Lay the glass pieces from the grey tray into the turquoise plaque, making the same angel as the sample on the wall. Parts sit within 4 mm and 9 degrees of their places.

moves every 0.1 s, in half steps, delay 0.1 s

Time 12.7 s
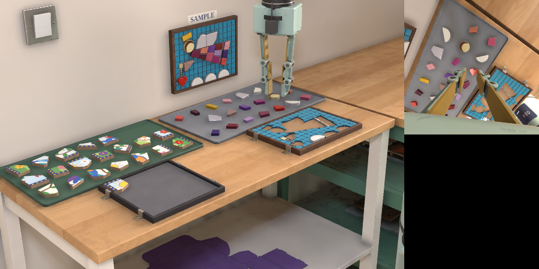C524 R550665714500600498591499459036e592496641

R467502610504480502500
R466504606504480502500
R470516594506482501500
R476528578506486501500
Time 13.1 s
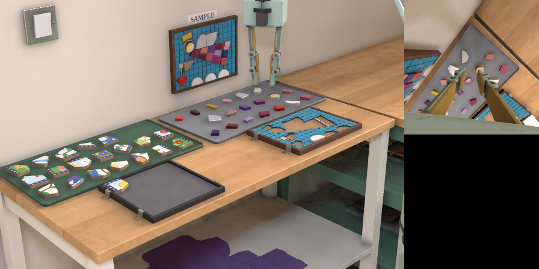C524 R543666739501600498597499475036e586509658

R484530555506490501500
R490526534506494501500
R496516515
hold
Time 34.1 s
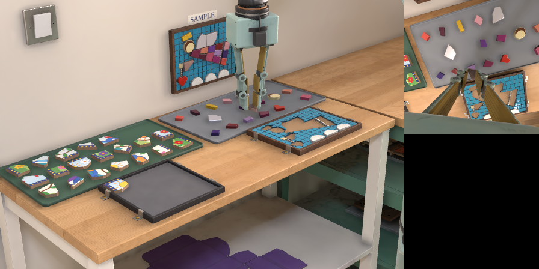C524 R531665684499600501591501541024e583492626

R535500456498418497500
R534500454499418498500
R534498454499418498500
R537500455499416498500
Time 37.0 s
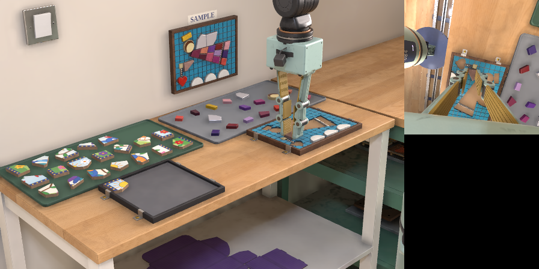C524 R555673653500600500427500569026e593484613

R500500500
hold
hold
hold
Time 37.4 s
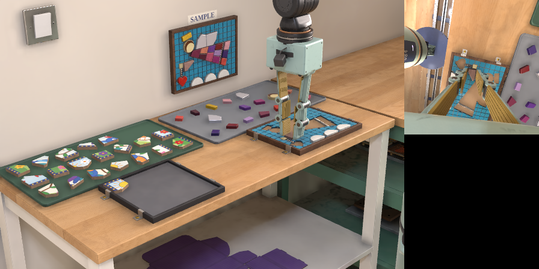C524 R555673653500600500427500569029e592484613

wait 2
R500488500
R499474506500502500514
R500466524500508500500
R499468552500512500500
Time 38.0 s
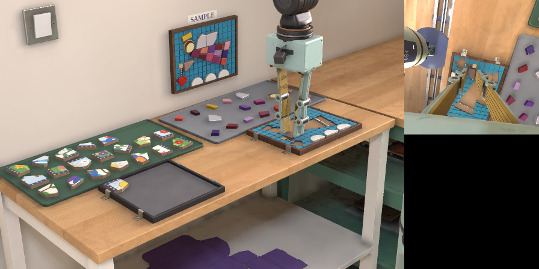C524 R555671654500600500428500569031e594483611

R498476574500518500500
R498486589500522500500
R498496596502524499500
R499500598502524499500
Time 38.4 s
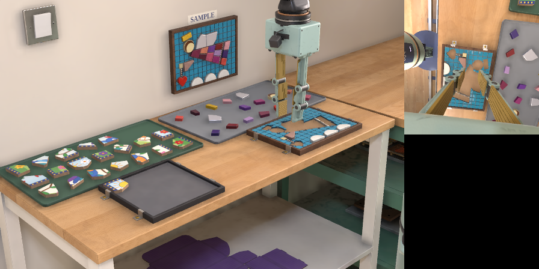C524 R555665668499600499437500578043e597484615

R499500598502526499500
R499502598503526498500
R498502596504524499500
R497504594504524499500
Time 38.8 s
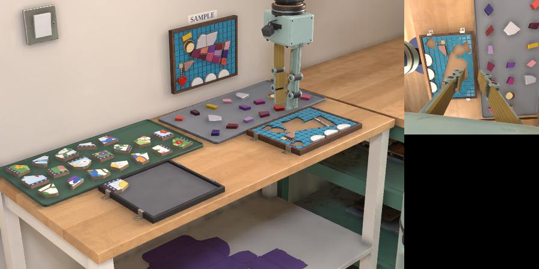C524 R555665691500600498455502589043e595490631

R500512585504522499500
R499524569504518499500
R499528547504512499500
R501526529504506499500
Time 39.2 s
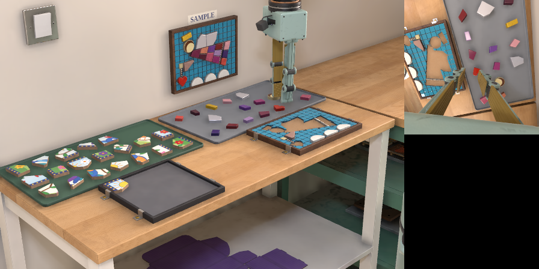C524 R555667706500600498468502595043e594495640

R501516512
hold
R499498498504500499500
hold
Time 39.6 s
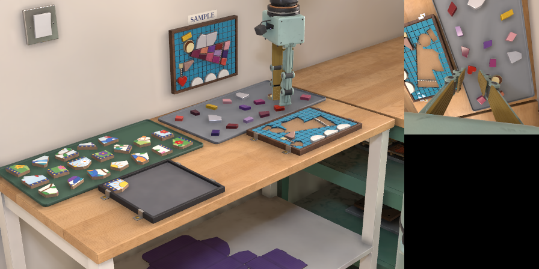C524 R555671710500600499470501595043e593497643

hold
R500506500
R500512500
R500516500
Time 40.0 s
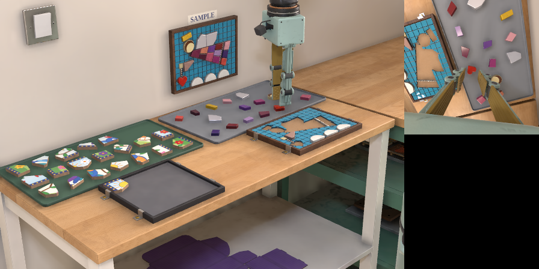C524 R555672710500600500470500595043e592498643

R500516500
R500514500
R500510500
hold
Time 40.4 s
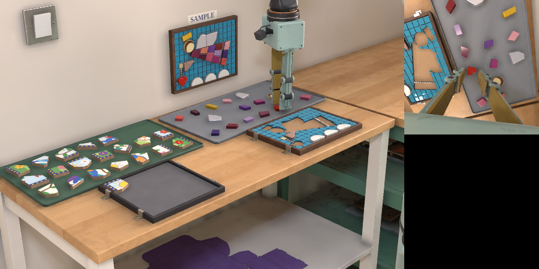C524 R555674710500600500470500595043e591499645

hold
R500500500500500500482
hold
hold
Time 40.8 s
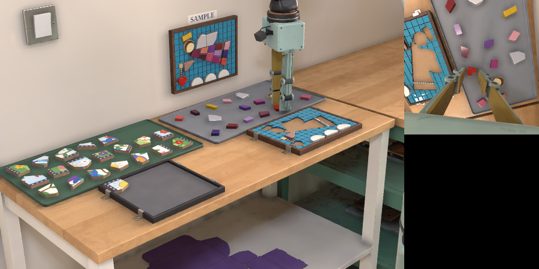C524 R555675710500600500470500595037e591499645

hold
hold
hold
R501486497
R500472493500496500500
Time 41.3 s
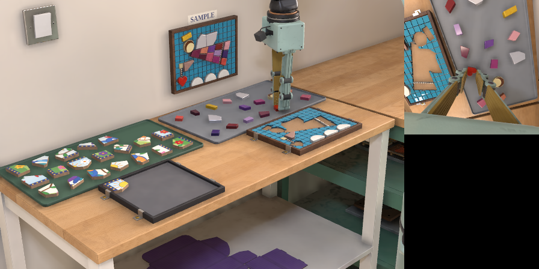C524 R555675710500600500470500595029e591499645

R501460470500484500500
R503460444500470500500
R504466414500456500500
R503480396498444501500
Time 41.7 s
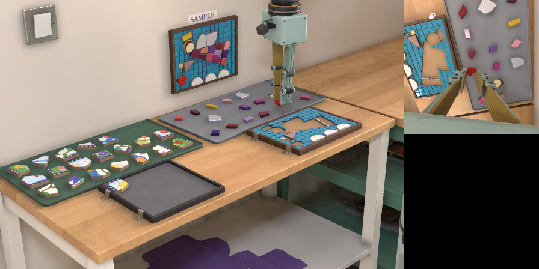C524 R555667702500600501455499590029e595491633

R503492388497440499500
R505496387496440498500
R506500389494442499500
R506500389494442499500
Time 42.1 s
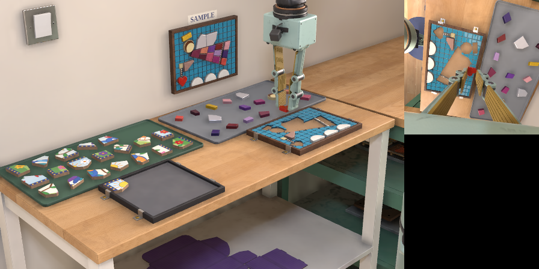C524 R556665681500600503425498566029e597486621

R505500387494442499500
R504502390494442499500
R503512403494448499500
R503520420493458500500
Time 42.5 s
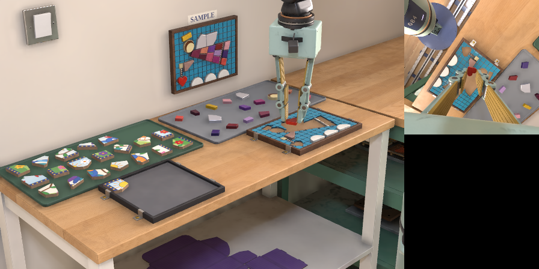C524 R557665655500600503403500523029e599481605

R503522444493470500500
R502520467494482502500
R501514484496492501500
hold
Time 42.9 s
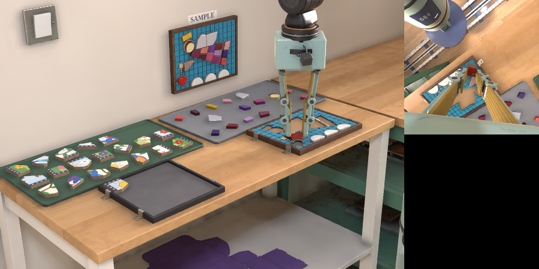C524 R557669644500600501400500504029e597481604

hold
hold
R498504501
R500510500
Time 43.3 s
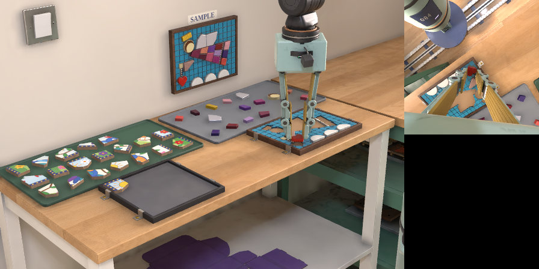C524 R557670644500600500400500504029e596481605

R500514500
R500512500
R500510500
R499506498
